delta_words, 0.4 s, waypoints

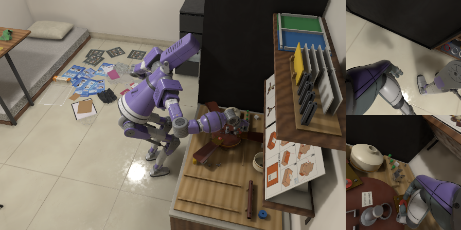R 409 1309 1144, 7 99 -10, 86 -1 52, 7, tips 18 30 107, 18 61 109, 7 44 67, -10 41 60. L -143 1742 1844, -43 61 -67, -59 -75 -30, 96, tips 15 12 123, 21 -106 124, 4 -106 125, -13 -107 122. Base. Camera 2181, -1 71 71, 100 1 0

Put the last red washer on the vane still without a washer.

R down 13 close 3t500501499i501496499m500500500r500500500 L right 0 B500500500
